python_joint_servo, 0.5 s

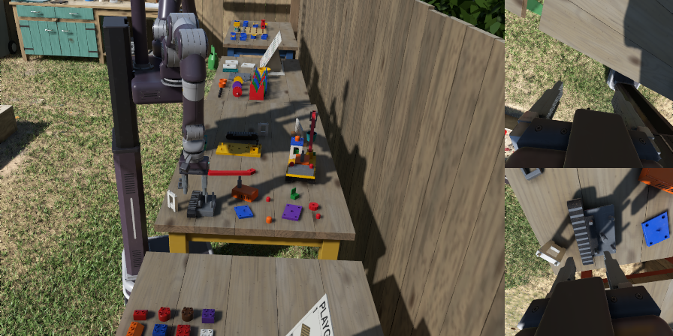R joints 88 50 34 105 -2 -9 -159, 70 -464 890, 1 0 -100, 96 -29 1, 54. L joints 66 24 26 104 0 26 -65, 208 514 1071, 0 0 -100, 0 -100 0, 94. Torso joints 879. Base. Camera -118 -1798 1677, 25 85 -46, 96 -26 4
right.servo_j([1.537, 0.876, 0.593, 1.832, -0.034, -0.162, -2.783])
right.gripper.move(0.054)
left.servo_j([1.144, 0.424, 0.446, 1.824, -0.001, 0.449, -1.143])
left.gripper.move(0.094)
torso.move(0.879)
base.move(0.000, 0.000, 0.000)

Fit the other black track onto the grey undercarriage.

right.servo_j([1.538, 0.866, 0.591, 1.840, -0.037, -0.154, -2.781])
left.servo_j([1.145, 0.424, 0.445, 1.823, -0.001, 0.450, -1.144])
